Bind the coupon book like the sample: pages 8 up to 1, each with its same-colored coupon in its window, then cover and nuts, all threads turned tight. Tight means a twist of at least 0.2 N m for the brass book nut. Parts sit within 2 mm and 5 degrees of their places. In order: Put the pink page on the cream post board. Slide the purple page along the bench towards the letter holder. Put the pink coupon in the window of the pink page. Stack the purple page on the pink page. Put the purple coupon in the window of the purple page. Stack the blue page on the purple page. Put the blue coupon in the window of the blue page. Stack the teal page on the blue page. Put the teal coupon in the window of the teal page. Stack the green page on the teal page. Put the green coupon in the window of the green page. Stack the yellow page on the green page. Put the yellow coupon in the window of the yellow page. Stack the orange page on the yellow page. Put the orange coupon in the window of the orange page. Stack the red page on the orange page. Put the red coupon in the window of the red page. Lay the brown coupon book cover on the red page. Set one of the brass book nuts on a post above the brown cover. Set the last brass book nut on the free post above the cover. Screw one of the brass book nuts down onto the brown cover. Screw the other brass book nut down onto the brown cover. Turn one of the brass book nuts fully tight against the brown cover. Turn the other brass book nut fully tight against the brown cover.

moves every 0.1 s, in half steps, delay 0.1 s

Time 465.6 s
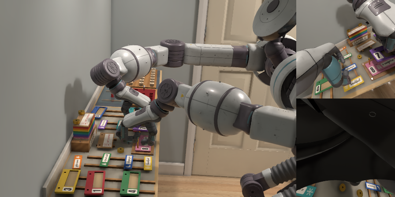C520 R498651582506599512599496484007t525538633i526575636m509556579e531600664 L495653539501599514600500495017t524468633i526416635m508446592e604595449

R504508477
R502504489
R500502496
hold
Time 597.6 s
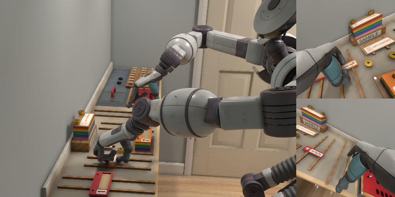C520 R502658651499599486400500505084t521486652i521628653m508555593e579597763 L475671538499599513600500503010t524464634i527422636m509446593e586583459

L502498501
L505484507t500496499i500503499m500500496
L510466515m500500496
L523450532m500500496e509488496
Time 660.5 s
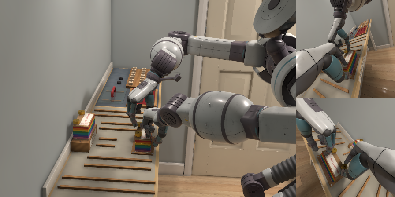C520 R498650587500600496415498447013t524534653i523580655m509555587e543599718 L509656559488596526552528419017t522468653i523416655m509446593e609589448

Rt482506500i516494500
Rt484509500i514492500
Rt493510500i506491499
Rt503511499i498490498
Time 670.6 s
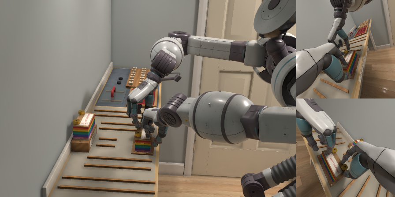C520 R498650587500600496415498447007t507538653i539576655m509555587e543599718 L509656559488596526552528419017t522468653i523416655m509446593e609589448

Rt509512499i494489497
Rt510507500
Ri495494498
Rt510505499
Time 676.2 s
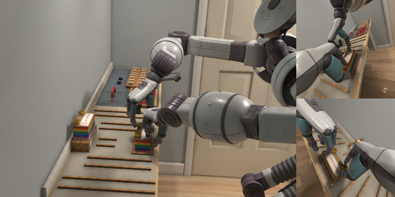C520 R498650587500600496415498447014t517533653i530580655m509555587e543599718 L509656559488596526552529419017t522468653i523416655m509446593e609589448

Rt492510500i508491499
Rt501511499i499490498
Rt508511499i494489497
Rt510507500i494492498 Li500501499
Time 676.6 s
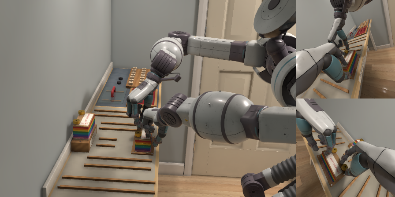C520 R498650587500600496415498447000t506544653i539569654m509555587e543599718 L509656559488596526552529419017t522468653i523416655m509446593e609589448

hold
Rt510505499i496494498
R500502500t510506498i494494497
Rt511506498i493495497
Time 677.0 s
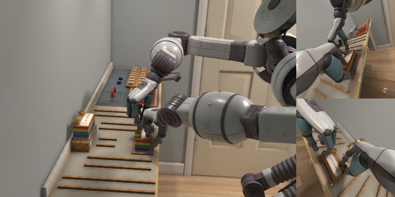C520 R498650587500600496415498447000t509543654i537570655m509555587e543599718 L509656559488596526552528419017t522468653i523416654m509446593e609589448

Rt512506498i492494497
Rt513507498i493493497 Li500502500
Rt513509497i494492497
Rt511510497
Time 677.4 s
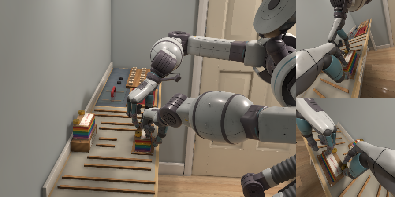C520 R498650587500600496415498447006t516538654i529575655m509555587e543599718 L509656559488596526552528419017t522468653i523416654m509446593e609589448

Rt506500500i497501500
Rt503498500i498502500 Li500502500
Rt502495500i498504500
Rt499496499i501503499
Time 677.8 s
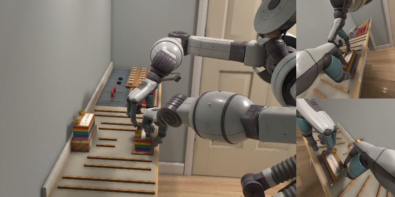C520 R498650587500600496415498447011t523536654i523579655m509555587e543599718 L509656559488596526552529419017t522468653i523416655m509446593e609589448

Rt492498500i508501500 Li500502500
Rt485504500i514497500
Rt482508500i516492500
Rt488510500i511491500
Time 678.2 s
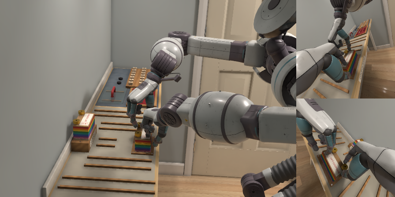C520 R498651587500600496415498447014t516533654i531580655m509555587e543599718 L509656559488596526552529419017t522468653i523416655m509446593e609589448

Rt498510499i503491499 Li500502500
Rt506511499i496490498
Rt509511499i493489497
Rt509506500i494493498
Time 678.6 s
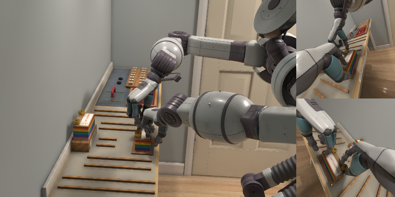C520 R498651587500600496415498447000t507544653i539570654m509555587e543599718 L509656559488596526552529419017t522468653i523416655m509446593e609589448

Rt509505500
Rt511505499i495494497
Rt512505498i494494497
Rt513506498i493494497
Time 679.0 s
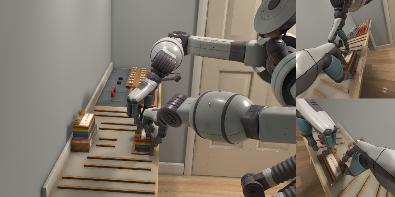C520 R498650587500600496415498447000t509543654i536571655m509555587e543599718 L509656559488596526552529419017t522468653i523416655m509446593e609589448

Rt513507498i492493497
Rt513508497i493492496
Rt512510497i495490497
Rt510511497
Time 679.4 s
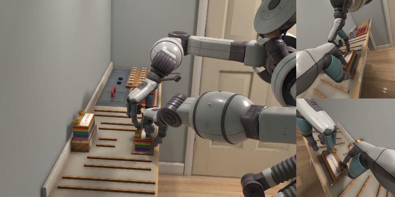C520 R498651587500600496415498447008t519538654i526577655m509555587e543599718 L509656559488596526552529419017t522468653i523416655m509446593e609589448

Rt505499500i498501500
Rt503496500i499504500
Rt500495499i499504499
Rt494497499i504502499
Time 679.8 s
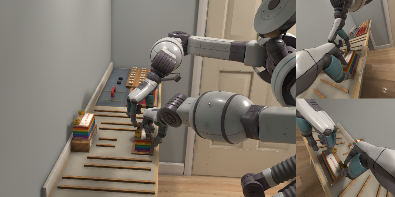C520 R498650587500600496415498447011t524536654i524579655m509555587e543599718 L509656559488596526552529419017t522468653i523416655m509446593e609589448

Rt486501500i511498500
Rt482507500i516494500
Rt485509500i514492500
Rt494510500i506491499
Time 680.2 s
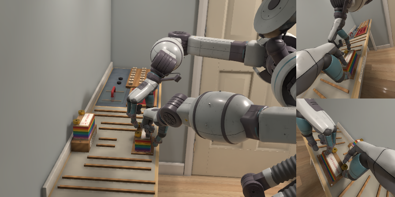C520 R498651587500600496415498447012t512535653i534579655m509555587e543599718 L509656559488596526552529419017t522468653i523416655m509446593e609589448

Rt503510499i498490498
Rt509511499i494488497
Rt510507500i495492498
Ri495493498
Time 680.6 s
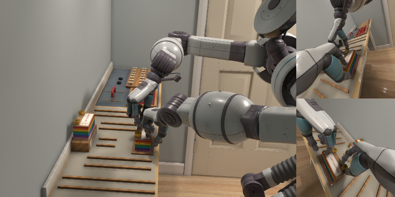C520 R498651587500600496415498447000t507544653i539570654m509555587e543599718 L509656559488596526552529419017t522468653i523416655m509446593e609589448

Rt510506499i495494497
Rt511505498i494494497
Rt513505498i493494497 Li500502499
Rt513506498i492493497
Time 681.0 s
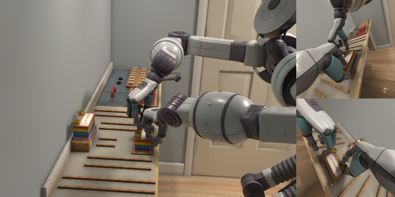C520 R498650587500600496415498447001t509542653i536572655m509555587e543599718 L509656559488596526552529419017t522468653i523416655m509446593e609589448

Rt513508498i492492497
Rt513510497i494491497
R499502502t511511497
Rt505500499i497500499
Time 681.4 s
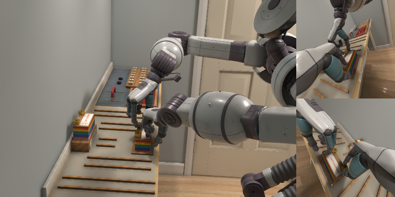C520 R498650587500600496415498447009t519537654i526577655m509555587e543599718 L509656559488596526552529419017t522468653i523416654m509446593e609589448

Rt502497499i499503499 Li500502500
Rt500496500i499504500
Rt497497500i502503500
Rt490500500i509500500
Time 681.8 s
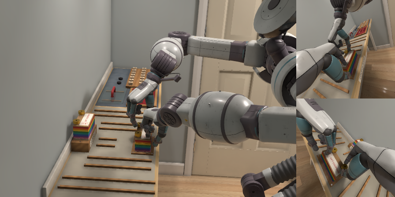C520 R498651587500600496415498447013t524534653i523580655m509555587e543599718 L509656559488596526552529419017t522468653i523416655m509446593e609589448

Rt484505500i515495500
Rt483509500i516492500
Rt489509500i509491500
Rt499510500i501491499 Li500502500
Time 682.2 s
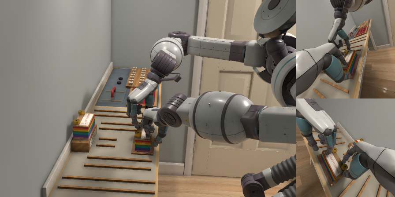C520 R498651587500600496415498447006t507538654i540576655m509555587e543599718 L509656559488596526552529419017t522468653i523416655m509446593e609589448

Rt507511499i495489498
Rt509511499i493489497
Rt509506499i495493498
Rt510505499i495494497
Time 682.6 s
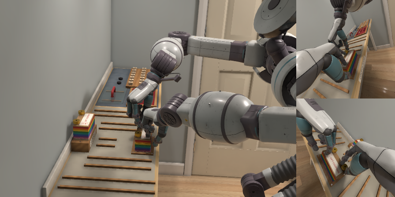C520 R498651587500600496415498447000t507545653i538569655m509555587e543599718 L509656559488596526552529419017t522468653i523416655m509446593e609589448

Rt511505499i495494497
Rt512505498i494495497
Rt512506498i492494497
Rt513507497i492493497
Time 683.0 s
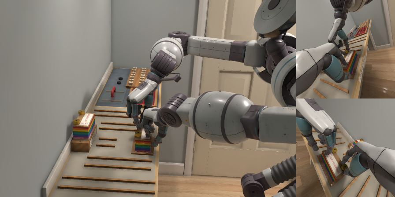C520 R498651587500600496415498447002t511541654i535572655m509555587e543599718 L509656559488596526552529419017t522468653i523416655m509446593e609589448

Rt512509497i493492497
Rt511510497
R500500500i498490497
Rt504498500i498502500
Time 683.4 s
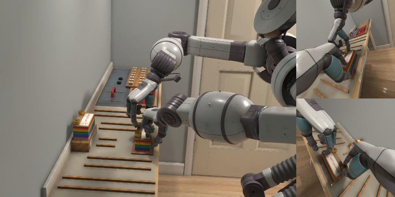C520 R498651587500600496415498447008t521537654i525576655m509555587e543599718 L509656559488596526552529419017t522468653i523416655m509446593e609589448

Rt502495500i498505500 Li500502500
Rt500496500i500504500
Rt493498500i506502500
Rt486503500i513497500
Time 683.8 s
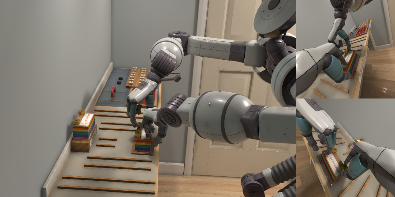C520 R498651587500600496415498447014t524534654i523580655m509555587e543599718 L509656559488596526552529419017t522468653i523416655m509446593e609589448

Rt482507500i516493500
Rt486509499i512491499
Rt495510499i504491499
Rt504511499i497490498
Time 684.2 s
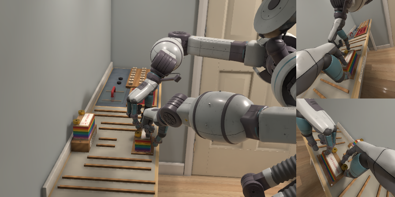C520 R498651587500600496415498447004t505540653i540573655m509555587e543599718 L509656559488596526552529419017t522468653i523416655m509446593e609589448

Rt509511499i494489497
Rt510506500i495492498
Ri495493498
Rt511505499i495494497
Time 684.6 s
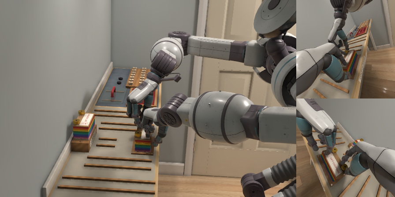C520 R498651587500600496415498447000t508544653i538570655m509555587e543599718 L509656559488596526552529419017t522468653i523416655m509446593e609589448

Rt512505499i494494497
Rt513506498i493494497
Rt513507498i492493497
Rt514508497i493492496
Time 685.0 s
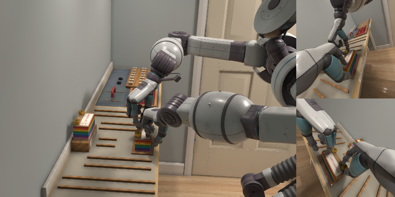C520 R498651587500600496415498447003t511541653i534574655m509555587e543599718 L509656559488596526552529419017t522468653i523416655m509446593e609589448

Rt513510497i494491497
Rt511511497
Rt505499500i497500500 Li500502499
Rt503496500i499503500
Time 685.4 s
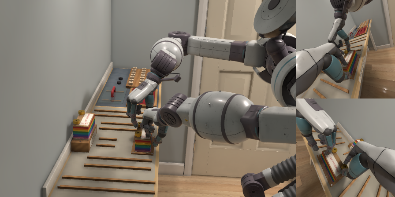C520 R498651587500600496415498447008t523537654i524577655m509555587e543599718 L509656559488596526552529419017t522468653i523416655m509446593e609589448

Rt501495499i499504499
Rt496497499i504503499
Rt488500500i510499500
Rt483506500i516495500 Li500502500
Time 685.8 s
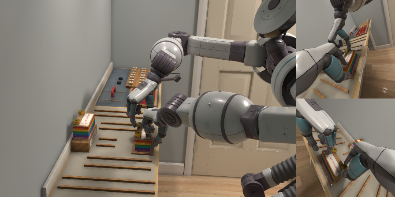C520 R498651587500600496415498447014t524533653i524581655m509555587e543599718 L509656559488596526552529419017t522468653i523416654m509446593e609589448

Rt484509500i515491500
Rt492510500i508491500
Rt501510500i499490499
Rt508511499i494489497
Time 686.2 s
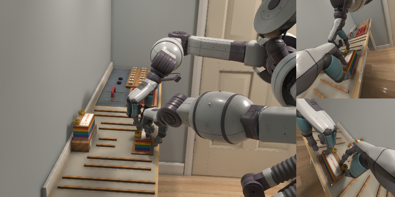C520 R498651587500600496415498447002t505542653i541572655m509555587e543599718 L509656559488596526552529419017t522468653i523416655m509446593e609589448

Rt510507500i494492498
hold
Rt510506499i495493497
Rt511506498i494494496
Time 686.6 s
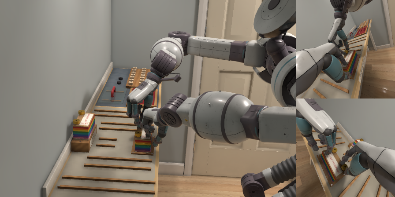C520 R498651587500600496415498447000t508543654i538571655m509555587e543599718 L509656559488596526552529419017t522468653i523416655m509446593e609589448

Rt512506498i493494497
Rt513506498i492493497
Rt513508498i492492497
Rt512510497i493491497
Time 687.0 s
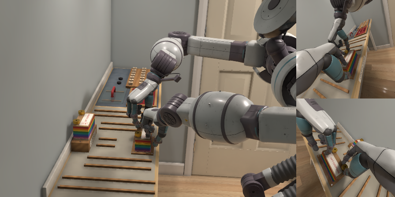C520 R498651587500600496415498447006t515538654i531575655m509555587e543599718 L509656559488596526552529419017t522468653i523416655m509446593e609589448

Rt511511497
Rt505501499i497500500
Rt502498499i499502499
Rt500496499i499504499 Li500502500
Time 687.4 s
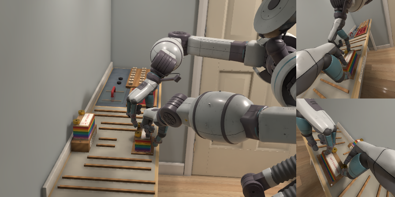C520 R498651588500600496415498447009t524537654i524577655m509555587e543599718 L509656559488596526552529419017t522468653i523416655m509446593e609589448

Rt498497499i501503499
Rt491499500i507501500
Rt484504500i514497500
Rt482508500i516492500
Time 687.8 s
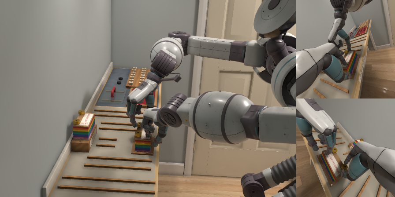C520 R498651587500600496415498447014t522533653i525581655m509555587e543599718 L509656559488596526552529419017t522468653i523416655m509446593e609589448

Rt488509500i511491500
Rt498510500i503491499
Rt506511499i496489498
Rt509511499i493489497
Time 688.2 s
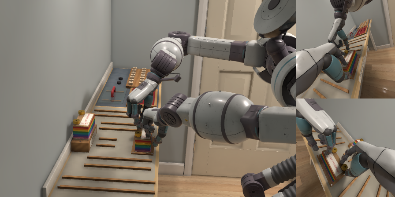C520 R498651587500600496415498447000t506543653i540571654m509555587e543599718 L509656559488596526552529419017t522468653i523416655m509446593e609589448

Rt510506499i495493498
Ri495494498
Rt511505499i495494497
R500502500t511506499i494495497
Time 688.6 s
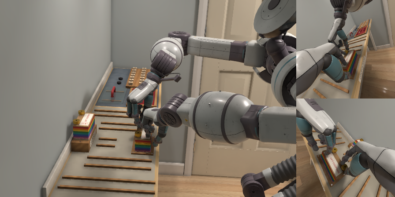C520 R498651587500600496415498447000t508543653i537570655m509555587e543599718 L509656559488596526552529419017t522468653i523416655m509446593e609589448

Rt512506498i493494497
Rt513507498i493493497
Rt513508497i493492497
Rt512509497i495491497
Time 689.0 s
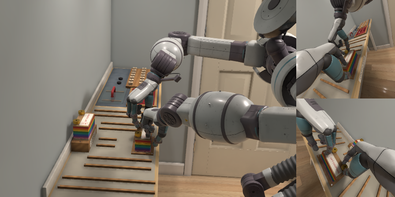C520 R498651587500600496415498447005t515539653i531575655m509555587e543599718 L509656559488596526552529419017t522468653i523416655m509446593e609589448

Rt510511497i497490497
Rt505499500i498501500
Rt503496500i499504500
Rt501495500i499504500
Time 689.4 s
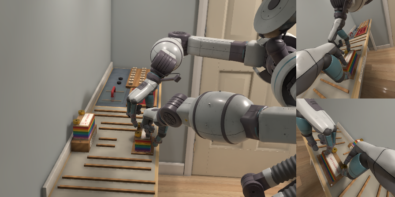C520 R498651587500600496415498447009t523537654i524577655m509555587e543599718 L509656559488596526552529419017t522468653i523416655m509446593e609589448

Rt494497499i504502499
Rt486501500i511498500
Rt482507500i516494500
Rt485509500i514492500
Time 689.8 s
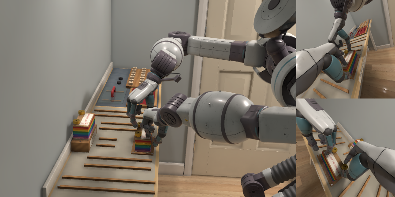C520 R498651587500600496415498447014t519533653i528580655m509555587e543599718 L509656559488596526552529419017t522468653i523416655m509446593e609589448

Rt494510499i506491499
Rt503511499i498490498
Rt509511499i494489497
Rt510507500
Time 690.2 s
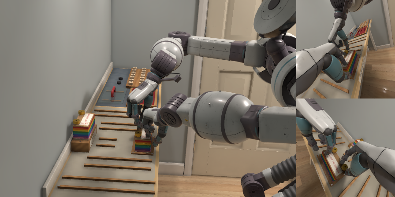C520 R498651587500600496415498447000t506544653i540570654m509555587e543599718 L509656559488596526552529419017t522468653i523416655m509446593e609589448

Rt509506500i495493498
Rt510505499i495494497
Rt511505498i494494497
Rt513505498i493494497
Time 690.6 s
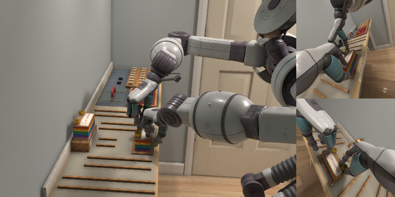C520 R498651587500600496415498447000t508544653i537571655m509555587e543599718 L509656559488596526552529419017t522468653i523416655m509446593e609589448

Rt513506498i492493497
Rt513507498i492492497
Rt512509497i493491497
Rt511511497
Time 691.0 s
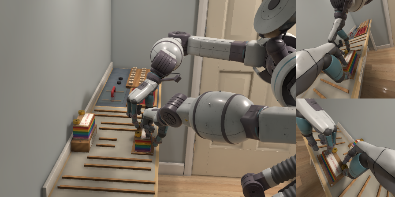C520 R498651587500600496415498447007t516538654i529576655m509555587e543599718 L509656559488596526552529419017t522468653i523416655m509446593e609589448

Rt505500500i497500500
Rt502498500i499502500
Rt500496499i499504499
Rt496497499i502503499
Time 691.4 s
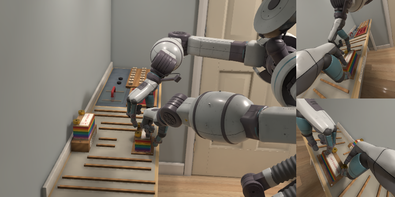C520 R498651587500600496415498447012t524535654i523579655m509555587e543599718 L509656559488596526552529419017t522468653i523416655m509446593e609589448

Rt490499500i509500500
Rt483505500i515495500
R498502499t483509500i516492500
Rt490510500i510491500
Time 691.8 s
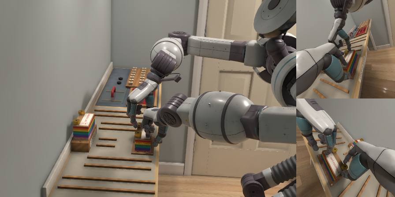C520 R498651587500600496415498447013t515534653i532580655m509555587e543599718 L509656559488596526552529419017t522468653i523416655m509446593e609589448

Rt500510500i501491499
Rt507511499i495489497
Rt509510499i493489497
Rt509506499i495493498
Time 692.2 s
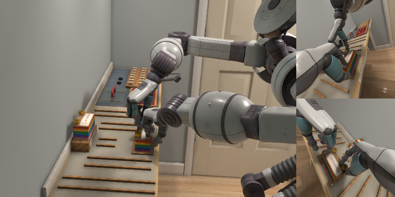C520 R498651587500600496415498447000t507545653i539569654m509555587e543599718 L509656559488596526552529419017t522468653i523416655m509446593e609589448

Rt510505499i495494498
Rt511505499i495494497
Rt512506498i494495497
R500500500t512507498i493494497
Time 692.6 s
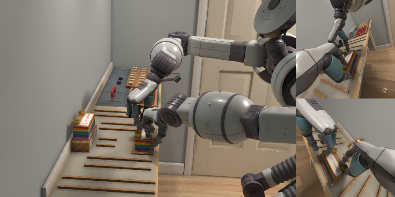C520 R498651587500600496415498447001t510542653i536571655m509555587e543599718 L509656559488596526552529419017t522468653i523416655m509446593e609589448

Rt513507498i492493497
Rt514508498i493492497
Rt512510497i495491497
Rt510511497
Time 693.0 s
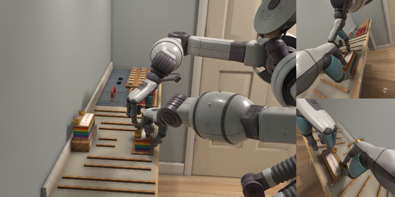C520 R498651587500600496415498447008t519538654i526576655m509555587e543599718 L509656559488596526552529419016t522468653i523417655m509446593e609589448

Rt504498500i498502500 Li500501499
Rt503495500i499505500
Rt500495499
Rt493498499i506502499 Li500501500
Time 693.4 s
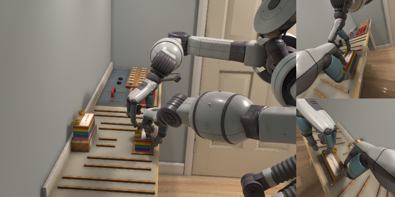C520 R498651587500600496415498447011t524536654i523579655m509555587e543599718 L509656559488596526552529419016t522468653i523417654m509446593e609589448

Rt485503500i513497500
Rt482508500i517493500 Li500501501
Rt487509500i513491500
Rt496510500i504491499
